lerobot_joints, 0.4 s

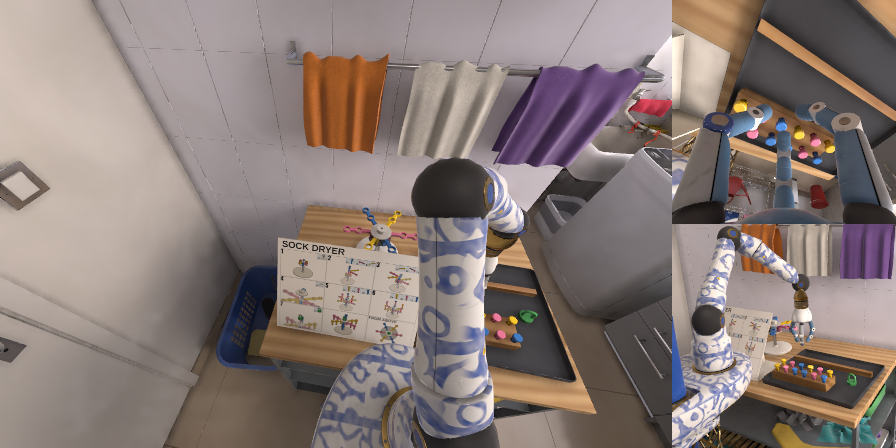R joints -22 38 -56 115 43 50 34, 446 -148 146, 1 1 -100, -3 -100 -1, 32, tips 0 -24 147, 21 12 147, -21 12 147. Torso joints 595. Base. Camera 17 164 797, 66 11 -74, 17 -99 0
{"j1.pos": -22.3, "j2.pos": 38.5, "j3.pos": -55.8, "j4.pos": 114.7, "j5.pos": 43.2, "j6.pos": 50.2, "j7.pos": 34.2, "grip.pos": 23, "thumb_x.pos": 0.0, "thumb_y.pos": -24.2, "thumb_z.pos": 146.6, "index_x.pos": 21.1, "index_y.pos": 12.0, "index_z.pos": 146.8, "middle_x.pos": -20.9, "middle_y.pos": 11.8, "middle_z.pos": 146.5, "t1.pos": 594.5, "forward.pos": 0.0, "left.pos": 0.0, "turn_left.pos": 0.0}

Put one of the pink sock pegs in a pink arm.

{"j1.pos": -2.2, "j2.pos": 39.1, "j3.pos": -47.9, "j4.pos": 116.2, "j5.pos": 43.2, "j6.pos": 43.8, "j7.pos": -0.5, "grip.pos": 23, "thumb_x.pos": 0.0, "thumb_y.pos": -24.4, "thumb_z.pos": 146.6, "index_x.pos": 21.5, "index_y.pos": 12.1, "index_z.pos": 146.9, "middle_x.pos": -21.7, "middle_y.pos": 12.7, "middle_z.pos": 146.9, "t1.pos": 594.6, "forward.pos": 0.0, "left.pos": 0.0, "turn_left.pos": 0.0}
